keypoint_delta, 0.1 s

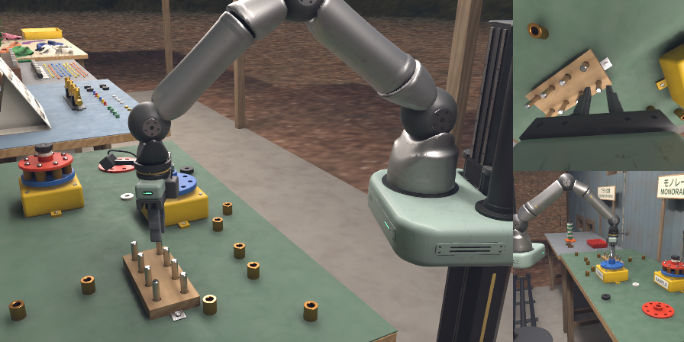R -197 456 873, 0 100 0, 1 0 100, 28. Base. Camera 527, 0 35 94, 100 0 0

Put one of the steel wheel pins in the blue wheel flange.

R500523501500500500500500500
